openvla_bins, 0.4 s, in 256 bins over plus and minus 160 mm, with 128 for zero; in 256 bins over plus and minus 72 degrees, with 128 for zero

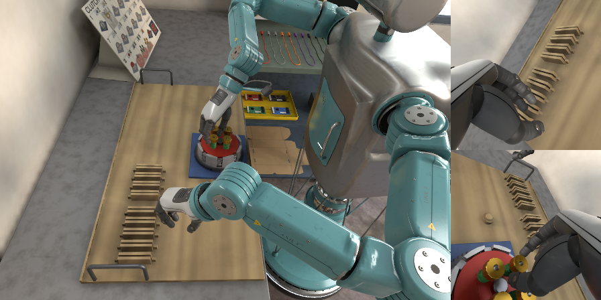R -32 -38 854, -10 71 70, -71 44 -55, 16, tips 14 25 124, 16 68 126, 6 44 74. L -91 154 645, -8 70 71, 91 34 -23, 25, tips 15 -27 124, 24 -67 125, 6 -67 125. Base. Camera 1552, 8 -69 -72

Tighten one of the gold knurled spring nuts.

128 128 128 128 128 128 10 118 136 128 139 121 128 128 128 128 128 128 128 128 128 128 68 128 128 128 128 128 128 128 128 128 128 128 128
